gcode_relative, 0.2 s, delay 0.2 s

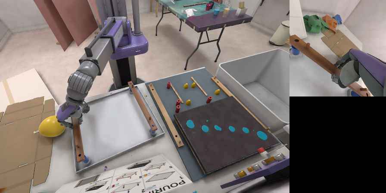R 715 -360 96, 0 3 -100, 10 -99 -3, 19, tips 15 29 122, 24 63 123, 6 63 123, -8 30 73, -16 29 65. Base. Camera 1109 -143 639, -62 19 -76, 33 94 -3

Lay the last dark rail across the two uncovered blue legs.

G91 G1 X0.1 Y0.2 Z-3.5 A0.0 B0.0 C0.0 S4.0
